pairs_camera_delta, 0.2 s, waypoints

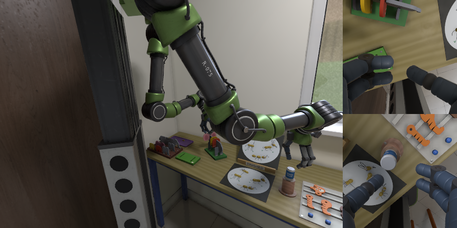R 523 197 657, 9 96 27, 11 26 -96, 43, tips 0 -31 146, 12 30 147, -12 30 147. L 233 124 975, 11 97 22, 39 17 -91, 16, tips 0 17 129, 12 -16 131, -12 -16 131. Base. Camera 1381, -9 -96 -27

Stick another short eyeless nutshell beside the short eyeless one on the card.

R: position x=+1 y=+1 z=+0 rotation rx=-0.1 ry=+0.0 rz=+0.0 grip=+1 thumb thumb_x=+0 thumb_y=+0 thumb_z=+0 index index_x=+0 index_y=+0 index_z=+0 middle middle_x=+0 middle_y=+0 middle_z=+0 | L: position x=-40 y=-21 z=+88 rotation rx=-2.6 ry=-31.7 rz=-9.0 grip=+1 thumb thumb_x=+0 thumb_y=+0 thumb_z=+0 index index_x=+0 index_y=-1 index_z=+1 middle middle_x=+0 middle_y=+0 middle_z=+0 | base forward=+0 left=+0 turn_left=+0.0
